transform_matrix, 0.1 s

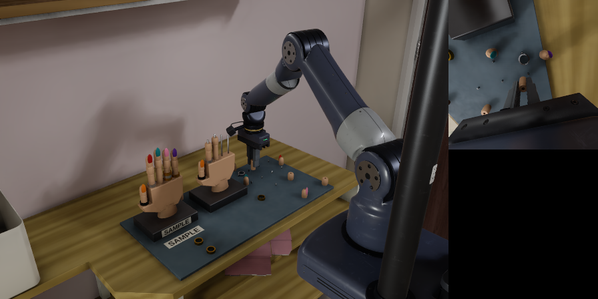R 618 -136 50, 1 0 -100, 100 1 1, 15. Base. Camera -308 746 745, 69 -56 -45, -64 -77 -3
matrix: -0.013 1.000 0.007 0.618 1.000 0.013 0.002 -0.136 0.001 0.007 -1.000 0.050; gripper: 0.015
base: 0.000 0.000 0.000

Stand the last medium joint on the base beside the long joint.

matrix: -0.013 1.000 0.007 0.615 1.000 0.013 0.002 -0.124 0.001 0.007 -1.000 0.088; gripper: 0.000
